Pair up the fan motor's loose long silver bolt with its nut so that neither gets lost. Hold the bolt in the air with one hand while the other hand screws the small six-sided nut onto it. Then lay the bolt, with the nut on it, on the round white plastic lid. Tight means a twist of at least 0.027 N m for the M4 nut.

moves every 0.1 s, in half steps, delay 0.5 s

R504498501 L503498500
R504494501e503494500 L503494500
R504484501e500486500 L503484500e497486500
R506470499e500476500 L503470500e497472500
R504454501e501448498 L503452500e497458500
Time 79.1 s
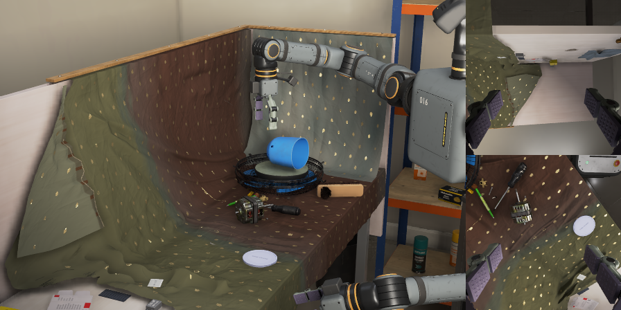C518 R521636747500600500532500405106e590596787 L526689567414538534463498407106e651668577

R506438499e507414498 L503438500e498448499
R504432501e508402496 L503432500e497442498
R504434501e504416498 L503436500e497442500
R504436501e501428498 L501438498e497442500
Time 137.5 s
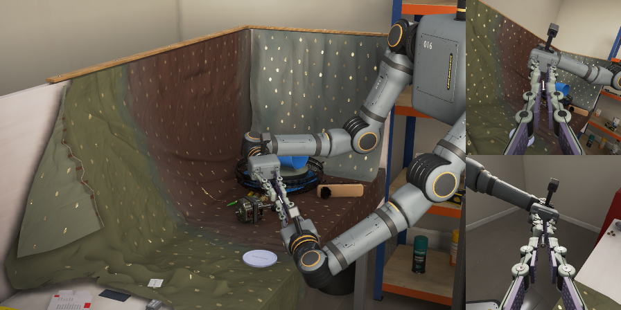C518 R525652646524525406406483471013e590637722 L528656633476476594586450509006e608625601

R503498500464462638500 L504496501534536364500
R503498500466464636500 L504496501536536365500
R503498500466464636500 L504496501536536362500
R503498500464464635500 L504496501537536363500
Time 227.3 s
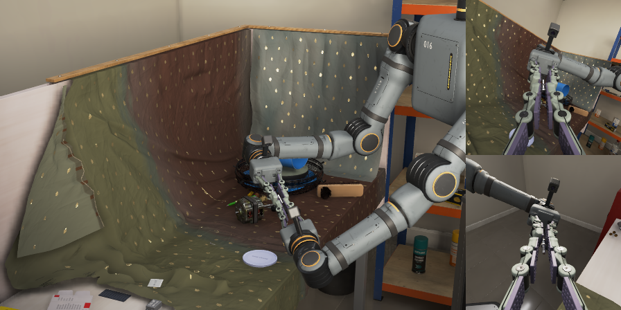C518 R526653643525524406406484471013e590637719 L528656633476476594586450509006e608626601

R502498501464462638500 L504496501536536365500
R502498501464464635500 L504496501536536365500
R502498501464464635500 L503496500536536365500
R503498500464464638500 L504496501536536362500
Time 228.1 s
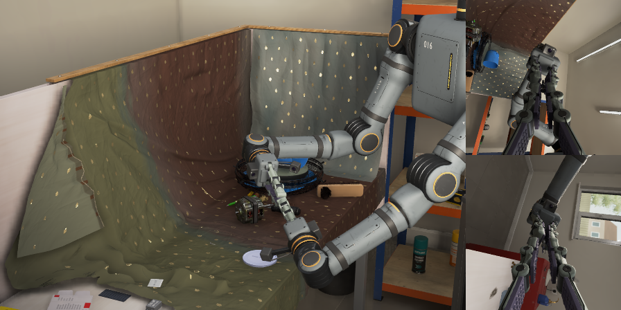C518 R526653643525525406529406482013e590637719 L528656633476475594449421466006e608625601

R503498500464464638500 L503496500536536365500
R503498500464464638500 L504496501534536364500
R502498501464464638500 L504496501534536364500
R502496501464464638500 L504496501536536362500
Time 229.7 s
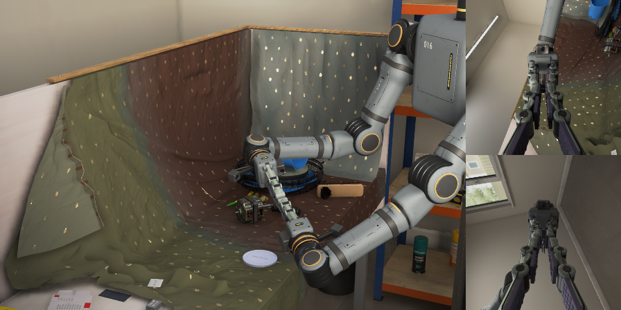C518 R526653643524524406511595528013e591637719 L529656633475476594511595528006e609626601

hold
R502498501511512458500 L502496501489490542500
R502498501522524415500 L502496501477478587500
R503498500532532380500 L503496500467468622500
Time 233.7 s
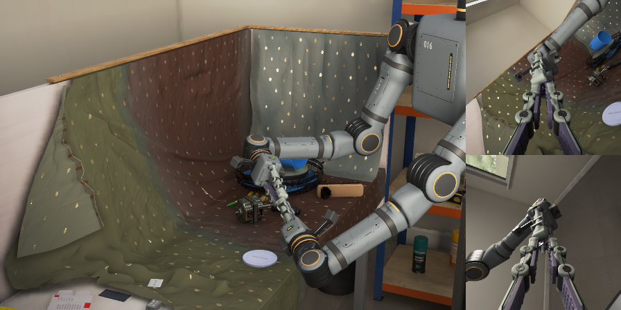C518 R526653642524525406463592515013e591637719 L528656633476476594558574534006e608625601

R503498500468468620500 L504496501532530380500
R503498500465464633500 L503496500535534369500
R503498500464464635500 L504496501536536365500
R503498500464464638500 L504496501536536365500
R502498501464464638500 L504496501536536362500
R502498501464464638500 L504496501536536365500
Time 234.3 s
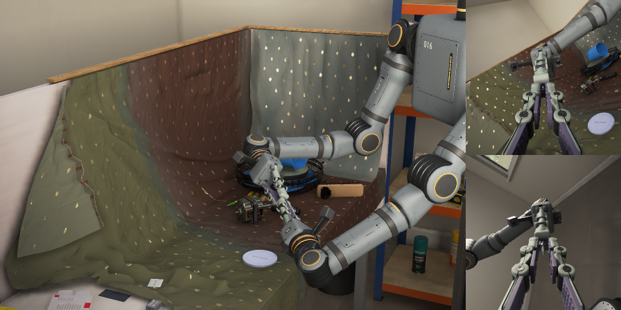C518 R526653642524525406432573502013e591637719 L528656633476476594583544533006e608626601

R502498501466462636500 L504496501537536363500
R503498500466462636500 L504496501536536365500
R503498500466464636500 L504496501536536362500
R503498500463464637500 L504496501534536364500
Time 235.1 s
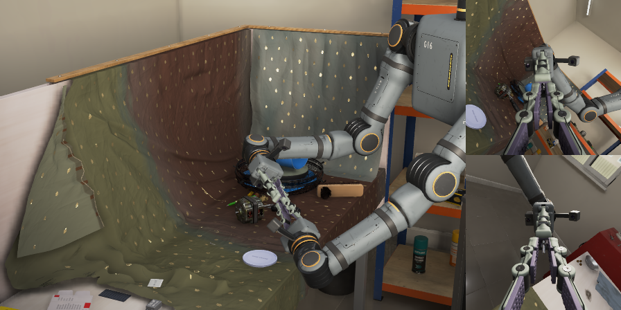C518 R526653642525525406436432465013e590637719 L528656633476475594545411488006e607625601

R502498501466464636500 L504498501536536365500
R503498500466464636500 L504498501537536363500
R503498500464464638500 L504496501536536362500
R503498500464464638500 L504496501536536362500
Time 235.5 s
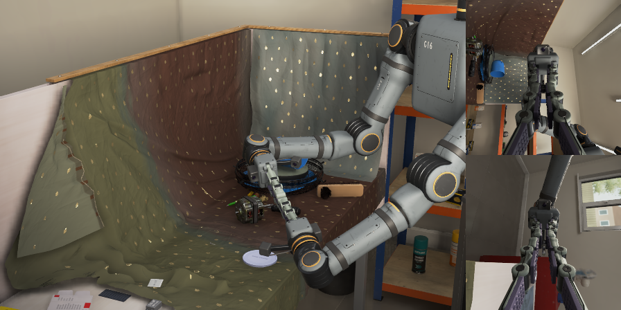C518 R526653642524525406510403477013e591637719 L528656633476475594467411468006e608625601

R503498500464464638500 L504496501534536364500
R503498500464464638500 L503496500536536365500
R502498501466464636500 L503496500536536365500
R502498501466464636500 L503496500537536363500
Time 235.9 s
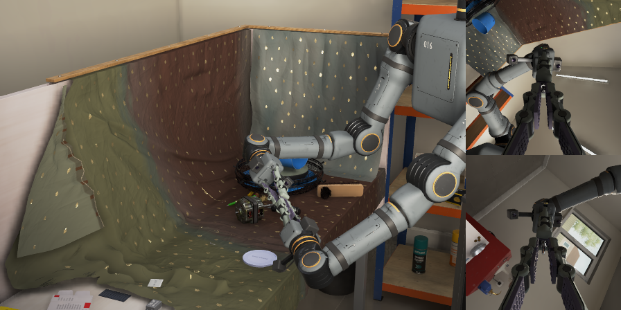C518 R526654642524525406577436503013e591637719 L529656633475475594411468468006e608625601

R502498501466464636500 L504498501536536362500
R503496500464464638500 L504496501536536362500
R503496500464464638500 L504496501534536364500
R503498500465466631487 L504496501534534371500
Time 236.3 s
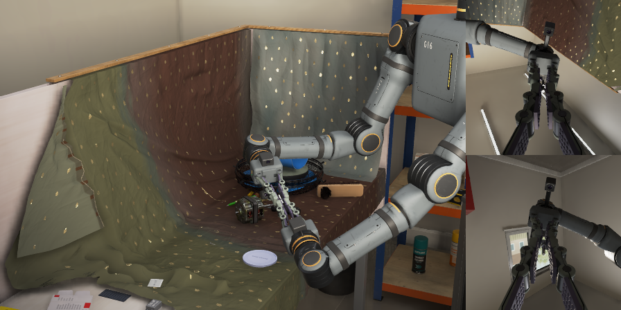C518 R526653642524525406596511527013e591637719 L528656633475475594411545489006e608626601

R503498500475474595500 L503496502524524406500
L502496501514514447500
R503498500495494522500
hold
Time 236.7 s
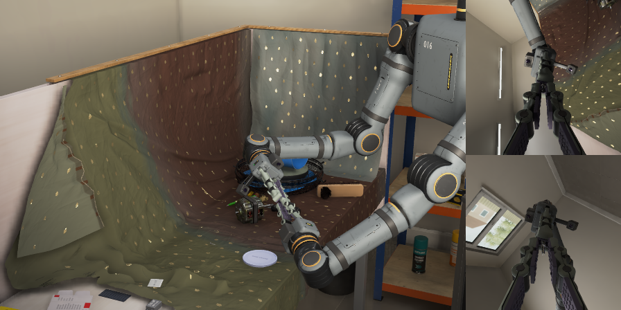C518 R526653642524525406553578534013e591637719 L529656633475476594469594516006e608626601

L504496501
hold
hold
hold
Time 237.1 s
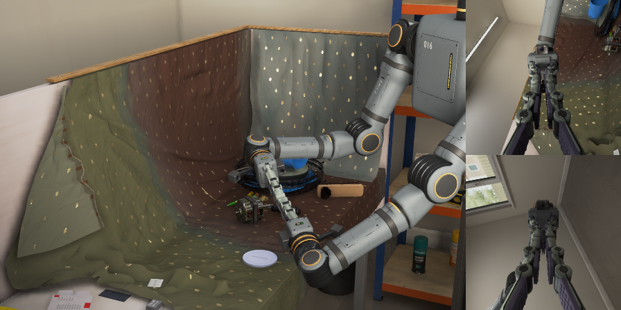C518 R526653642524525406513595528007e591637719 L528656633476476594511595528006e608626601

R502498501
hold
hold
R502498501511512458500 L503496500489488542500
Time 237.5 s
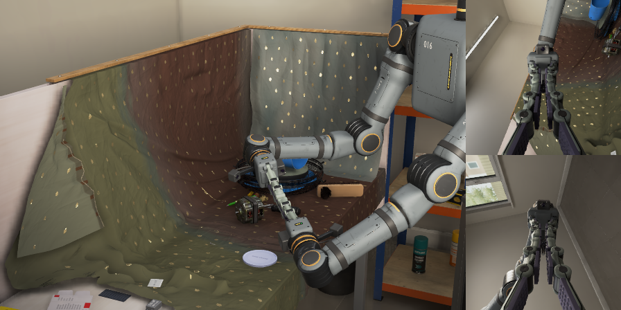C518 R526653642524525406512595528006e591637719 L528656633476476594512595528006e608626601

R503498500523524413500 L504496501478476585500
R503498500530532378500 L504496501468468620500
R503498500535534367500 L504496501466466632500
R503498500536536365500 L504496501464464635500
R503498500537536363500 L503498500466464636500
R503498500536536365500 L503496500463464637500
R503498500534536364500 L504496501463464637500
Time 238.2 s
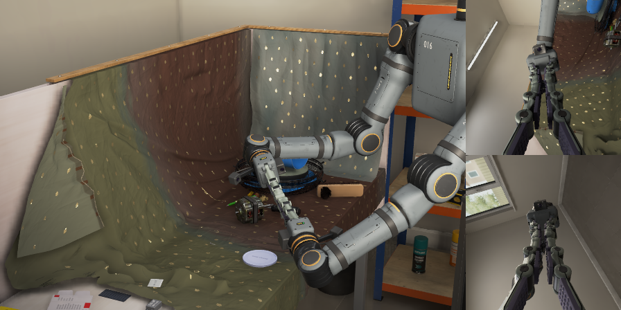C518 R526653642524525406539586532006e591637719 L528656633475476594484597521006e609626601

R503498500534536364500 L504496501463464637500
R503498500536536362500 L504496501466464636500
R502498501537536363500 L504496501466464636500
R502498501536536362500 L503496500463464637500
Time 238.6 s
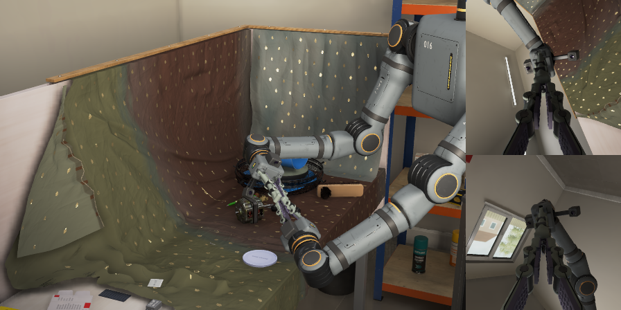C518 R526653642524525406591527530006e591637719 L528656633475475594420560494006e608626601

R502498501534536364500 L503496500463464637500
R503498500534536364500 L504496501463464637500
R504498501536536365500 L504496501464464638500
R504498501537536363500 L504496501463464637500
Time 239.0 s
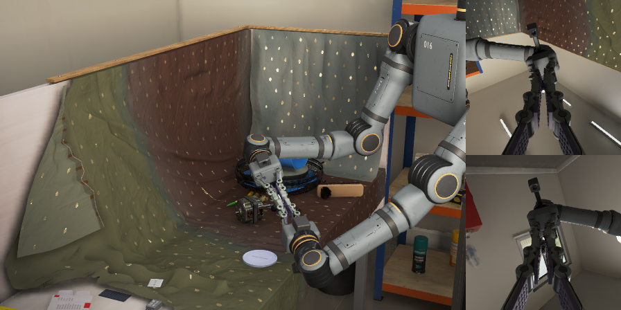C518 R526653642524525406586450509006e591637719 L529656633475475594406485471006e608626601

R503498500537536363500 L504496501463464637500
R503498500536536362500 L503496500463464637500
R503498500534536364500 L503496500464464638500
R503498500534536364500 L503496500464466638500
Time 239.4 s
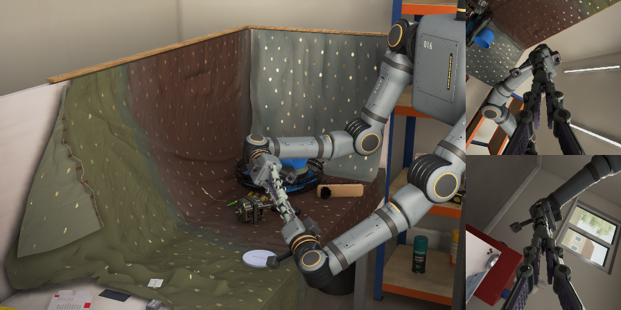C518 R526653642524525406526405482006e590637719 L528656633475475594451420466006e608626601

R502498501534536364500 L504498501464464635500
R502498501536536362500 L504498501464464635500
R502498501537536363500 L504498501464464635500
R503498500537536363500 L504496501464464638500
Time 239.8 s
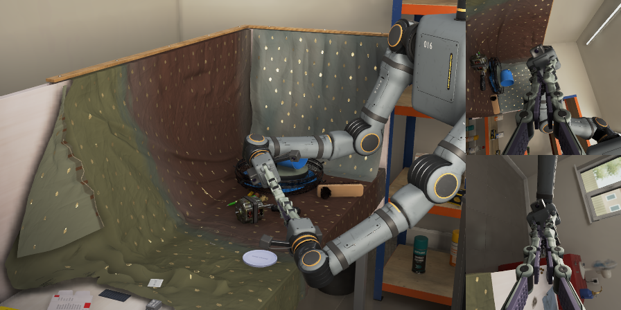C518 R526653642525525406449421465006e590637718 L529656633475475594528406483006e608626601

R503498500536536365500 L504496501464464638500
R503498500534536364500 L503496500464464638500
R503498500534538364500 L504496501463464637500
R503498500534536371500 L504496501466466629500
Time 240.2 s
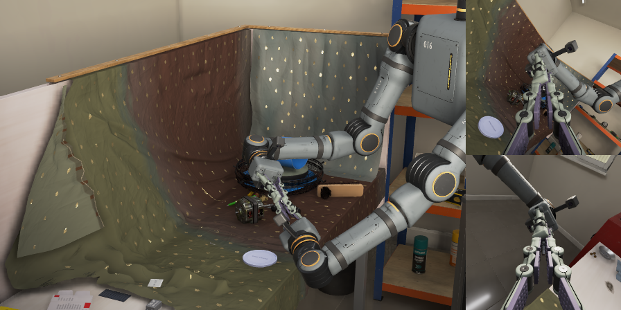C518 R526653642525524406405487472006e590637719 L528656633476475594587452510006e608625601

R504498501526526406500 L504496501476474594500
R503498500514514447510
R502498501506504479507 L503496500495494519500
hold
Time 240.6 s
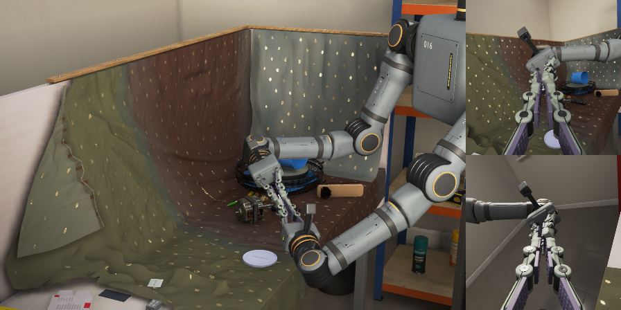C518 R526653642525524406421561495006e591637719 L528656633476476594591529531006e608625601

hold
hold
hold
hold
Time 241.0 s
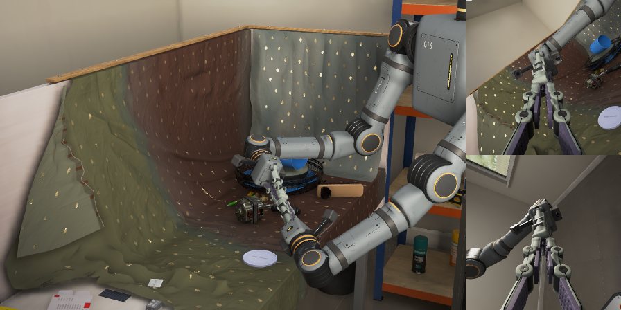C518 R526653642524525406461591514006e591637719 L529656633475475594560572535006e608626601

hold
R503498500489490542500 L504498501511512458500
R503498500477478587500 L504498501522522415500
R503498500467468622500 L504496501531532381500
R503498500464464632500 L504496501535534369500
R503498500464464635500 L504496501536536365500
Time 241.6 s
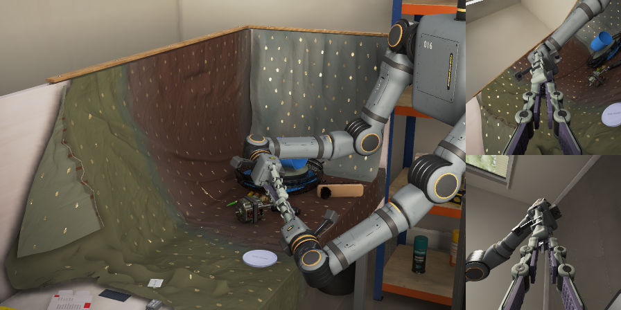C518 R526653642524525406463592515013e591637719 L528656633475476594559573535006e608626601

R503498500466464636500 L504496501536536365500
R503498500464464638500 L504496501536536365500
R502498501464464638500 L504496501536536365500
R502498501464464638500 L504496501537536363500
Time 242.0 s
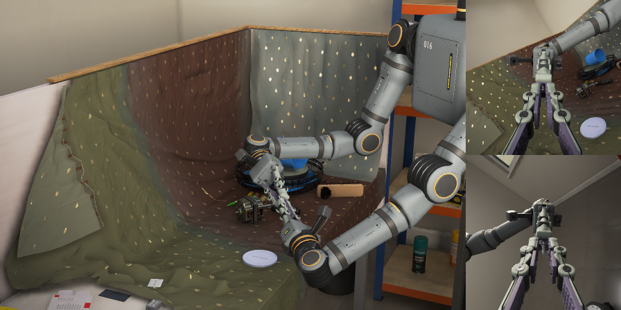C518 R526653642524525406425566498013e591637719 L528656633475476594588535532006e608626601

R502498501464464638500 L504496501537536363500
R503498500464464638500 L504496501536536365500
R503498500466462636500 L504496501536536365500
R503498500466462636500 L504496501534536364500
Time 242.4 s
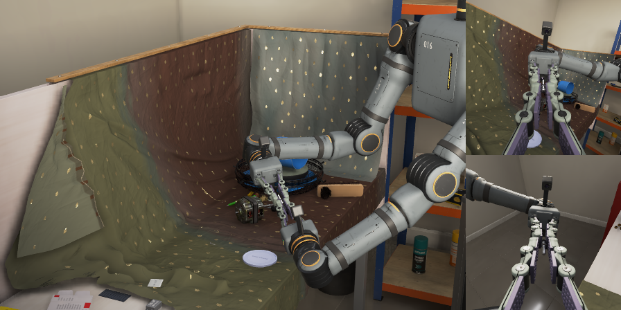C518 R526654642524525406404494473013e591637719 L528656633476476594590458512006e608625601

R503496500466464636500 L504496501536536362500
R503498500464464638500 L504496501536536362500
R503498500464464638500 L504496501537536363500
R502498501464464638500 L504496501536536365500
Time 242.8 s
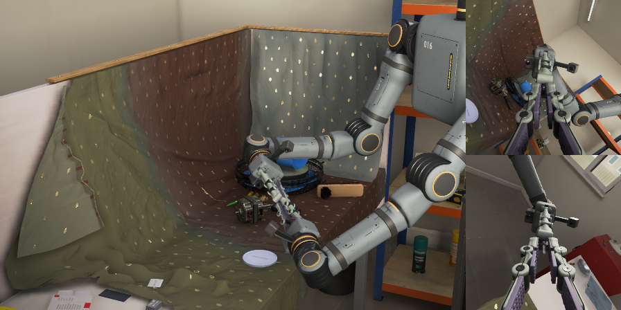C518 R526654642524525406444425466013e591637719 L528656633476475594535408485006e607625600

R502498501464464638500 L504496501536536365500
R502498501464464638500 L504496501536536365500
R503498500466464636500 L504496501537536363500
R503498500466464636500 L504498501536534362500
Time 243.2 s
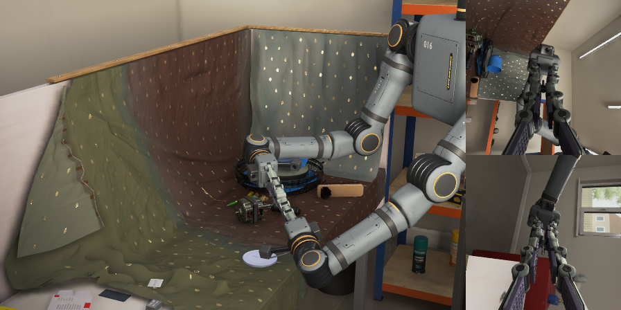C518 R526653642524525406520404479013e591637718 L528656633476475594457416467006e608626601

R503498500466464636500 L504498501536536362500
R503498500464462638500 L504498501534536364500
R503498500464462638500 L503496500536536365500
R502498501464464638500 L502496501536536365500
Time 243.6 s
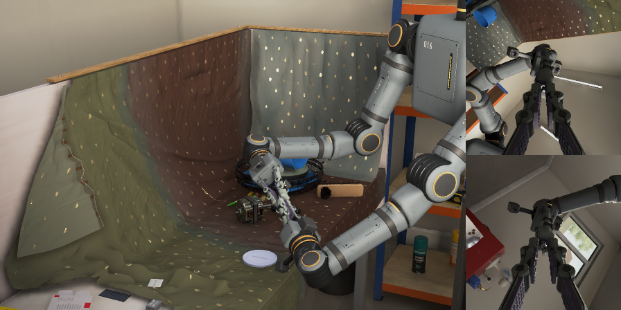C518 R526653642524525406583445507013e591637719 L528656633476475594407477470006e608626601

R502498501464464638500 L502496501536534365500
R502498501464464638500 L504496501536536362500
R503496500466466629487 L504496501534534371500
R503496500475474595500 L504496501525524405500
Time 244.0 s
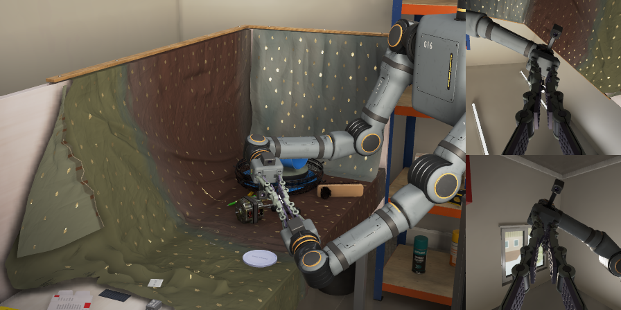C518 R526653642524525406593521529013e591637718 L529656633475475594416554492006e608626601

hold
R503498500494494521500
L504498501501502496500
hold
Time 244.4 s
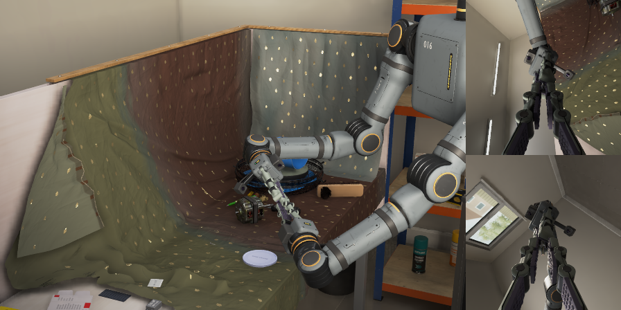C518 R526654642524525406543584533013e591637719 L528656633475476594478596519006e608626601

hold
hold
L504496501
hold
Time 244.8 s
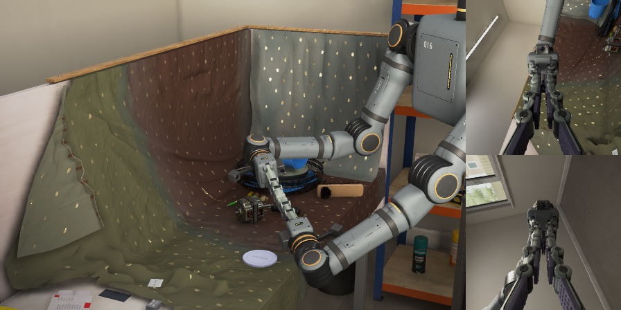C518 R526653642524525406511595528006e591637719 L528656633475476594511595528006e609626601

hold
hold
R502498501511512458500 L504496501489488542500
R502498501522524415500 L504498501478478585500
R502498501532532380500 L504498501468468620500
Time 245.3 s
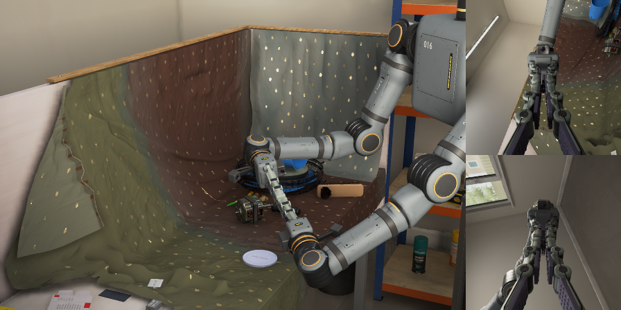C518 R526653642524525406511595528006e591637719 L528656633475476594511595528006e608626601

R503498500536536368500 L504496501464466632500
R503498500536536365500 L504496501464464635500
R503498500536536365500 L503496500463464637500
R503498500534536364500 L504498501466464636500
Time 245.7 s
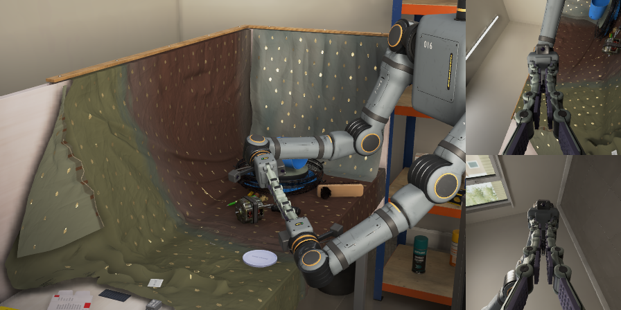C518 R526653642524524406521593530006e591637719 L528656633475476594501597525006e609626601

R502498501536536362500 L504496501464464638500
R502498501536536362500 L504496501463464637500
R502498501536536362500 L503496500463464637500
R503498500536536365500 L503496500463466637500
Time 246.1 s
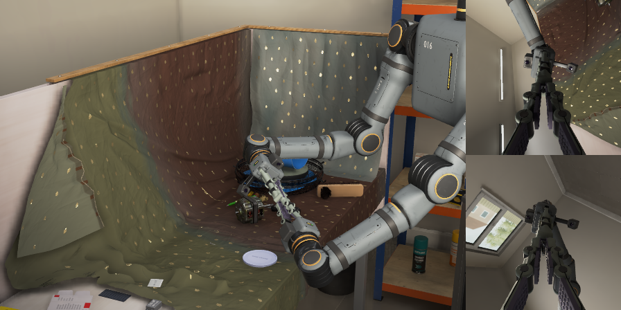C518 R526653642524525406582547533006e591637719 L528656633475476594433574501006e609626601

R503498500537536363500 L504496501464466635500
R503498500537536363500 L503496500463464637500
R503498500536536362500 L504496501464464638500
R503498500534538364500 L504496501464464638500
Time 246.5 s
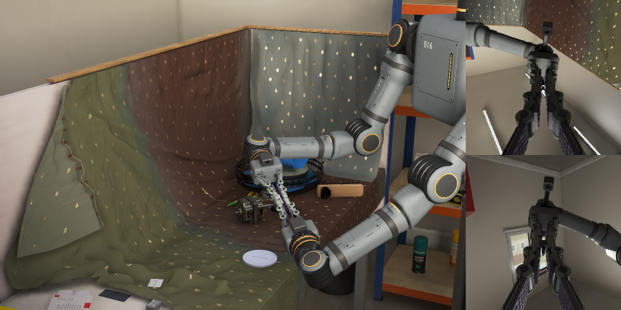C518 R526653642524525406594469516006e591637718 L528656633475475594403504475006e609626601

R503498500534538364500 L504496501463464637500
R503498500534536364500 L504496501464464635500
R503498500536536362500 L504496501464464635500
R503498500536536362500 L504496501464464638500
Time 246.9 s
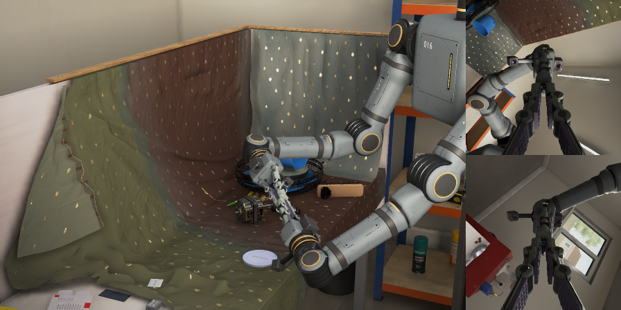C518 R526653642525526407546412488006e590637718 L528656633475475594435432465006e608626601

R502498501536536362500 L503496500463464637500
R502498501534536364500 L503498500463464637500
R502498501536536365500 L504498501463464637500
R503498500536536365500 L504498501464464638500
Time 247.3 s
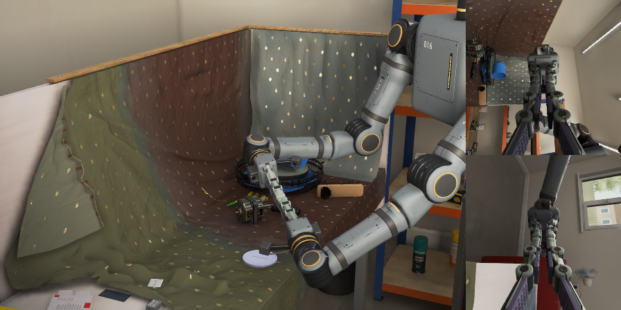C518 R526654642525525406468411468006e590637718 L528656633475475594509403477006e608626601

R503498500537536363500 L504496501463464637500
R503496500536538362500 L504496501463464637500
R503498500536538362500 L504496501463464637500
R503498500534538364500 L504496501464466638500
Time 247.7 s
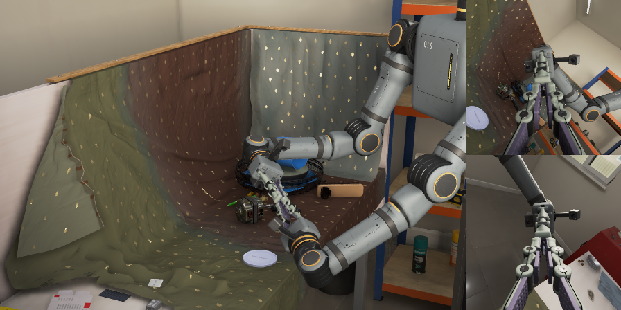C518 R526654642525524406411467468006e590637718 L528656633475476594577436503006e608626601

R502498501534534371500 L504498501466468629500
R500498500524524406500 L504498501476476594500
R500498500514514447510 L504498501486486553500
R502498501506506479507
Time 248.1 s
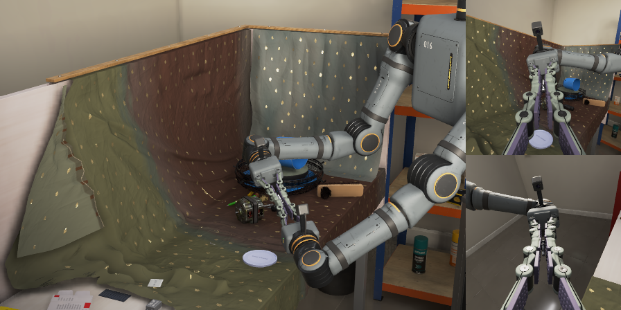C518 R526654642525524406411545488006e591637718 L528656633475476594596510528006e609626601

R503496500 L504496501
hold
hold
hold
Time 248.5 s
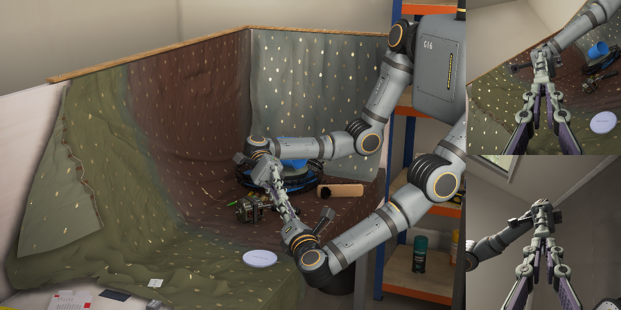C518 R526654642524524406458590512006e591637718 L528656633476476594563570534006e608626601

hold
hold
R502498501488488544500 L504496501511510458500
R502498501477478587500 L504496501522522415500
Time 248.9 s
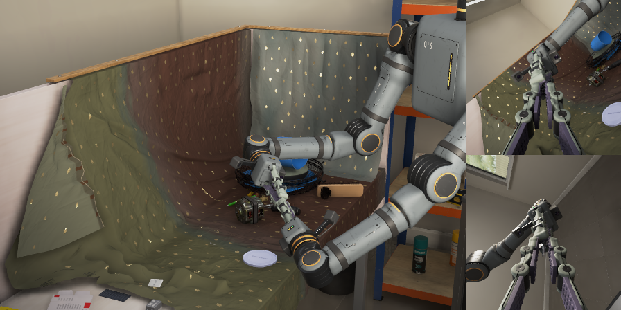C518 R526653642524525406463592514013e591637718 L528656633476476594559573534006e608626601

R502498501468468620500 L504496501532532380500
R503498500466466632500 L504496501536534368500
R503498500466464636500 L504496501536536365500
R503498500464464638500 L504496501536536365500
R504498501464462638500 L504496501536536365500
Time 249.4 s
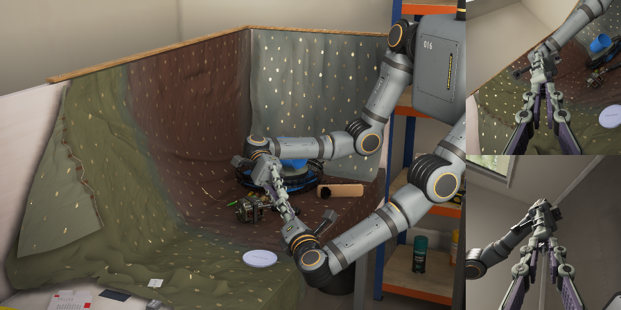C518 R526653642524524406446584508013e591637718 L528656633475476594572560534006e608626601

R502498501464462638500 L504496501536536365500
R502498501464464638500 L504496501536536362500
R502498501466464636500 L504496501536536362500
R503498500464464635500 L504496501537536363500
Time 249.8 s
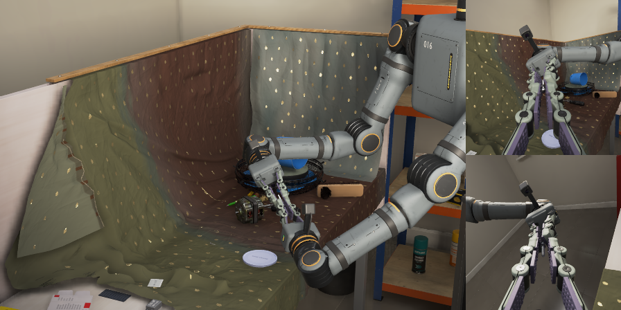C518 R526653642524525406405523482013e591637718 L528656633476476594597487522006e608626601

R503498500466464636500 L504498501536536365500
R503498500464462638500 L504496501536536365500
R502498501464464638500 L504496501536536365500
R502498501464464638500 L504496501536536362500
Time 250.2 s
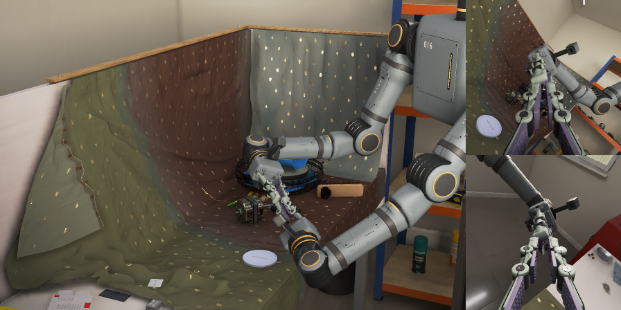C518 R526654642524525406423447466013e591637718 L528656633476476594561421495006e608625601

R502498501464464638500 L504496501537536363500
R503498500466464636500 L504496501537536363500
R503498500466464636500 L504496501537536363500
R503498500466464636500 L504496501534536364500
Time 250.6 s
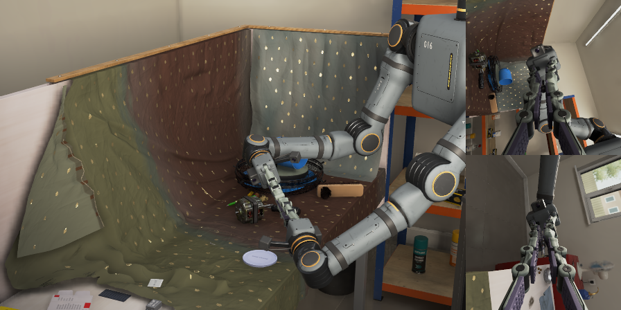C518 R526654642525525406490405472013e590637718 L528656633476475594486405471006e607625601

R503498500464464638500 L504496501534536364500
R503498500464462638500 L504496501534536364500
R502498501464462638500 L503496500537534363500
R502498501466464636500 L503496500537534363500
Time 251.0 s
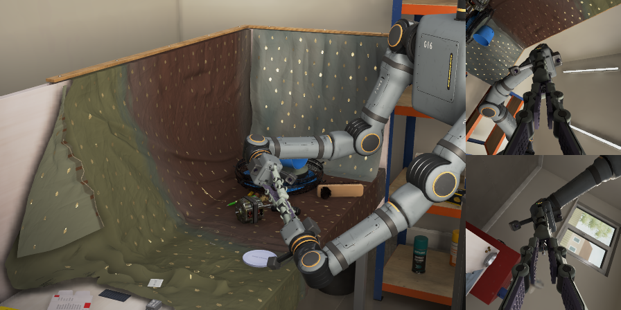C518 R526654642524525406564423496013e591637718 L528656633475475594420450466006e607625601

R502498501466464636500 L503498500537536363500
R503498500464464638500 L504498501537536363500
R503498500464464638500 L504498501534536364500
R503498500463464637500 L504496501534536364500
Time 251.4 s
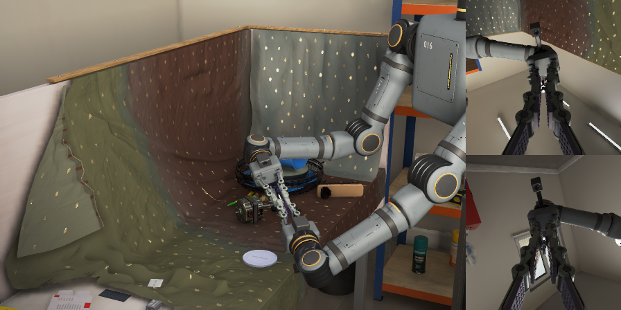C518 R526654642524525406597492523013e591637718 L529656633475476594405527482006e608626601

R504498501466466629487 L504496501534534371500
R503498502475474595500 L504496501526524406500
L504496501514514447500
R502498501494494521500
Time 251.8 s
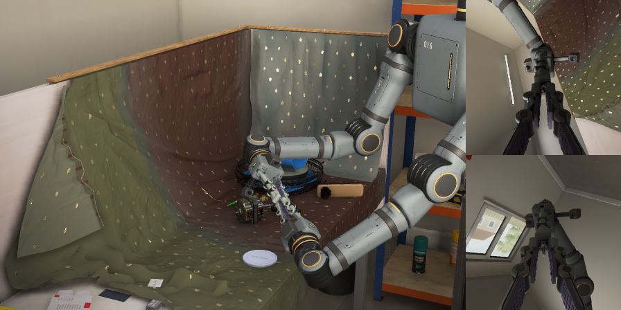C518 R526654642524525406568565535013e591637718 L528656633475475594451587510006e608626601

hold
hold
hold
hold
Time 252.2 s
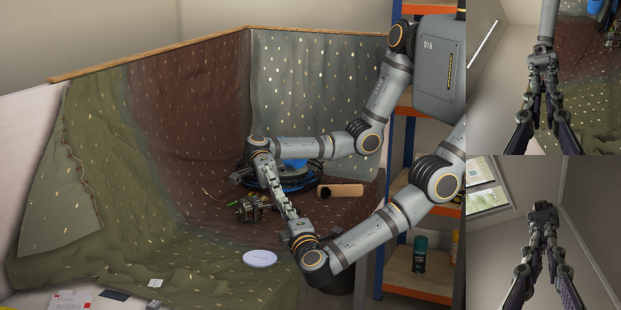C518 R526654642524525406514595528007e591637718 L529656633475476594509596527006e609626601

hold
R503498500512512459500 L504496501489488542500
R503498500525524415500 L503496500478478585500
R503498500532532380500 L504496501470468622500
R503498500535536367500 L504496501465466633500
R503498500534536364500 L504498501464464635500
